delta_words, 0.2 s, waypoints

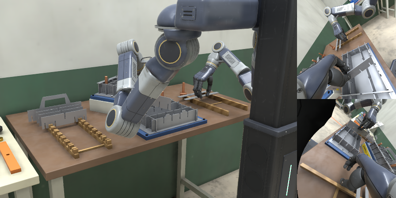R 269 429 1450, 0 100 0, -83 0 -56, 32, tips 15 23 125, 23 70 125, 6 70 125, -10 40 67, -22 39 60. L 15 372 1243, 3 100 2, -64 4 -77, 0, tips 15 -40 123, 24 -52 126, 7 -51 124, -10 -41 60, -18 -35 61. Base. Camera 505, 0 30 95, 100 0 0

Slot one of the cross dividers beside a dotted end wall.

R right 0 open 1t500500499i500500500m500500500r499500500l500500500 L right 47 away 24 tipaway 1 cw 7 tipright 1t505464479i494521490m498516490r500500500l501499499 B500500500
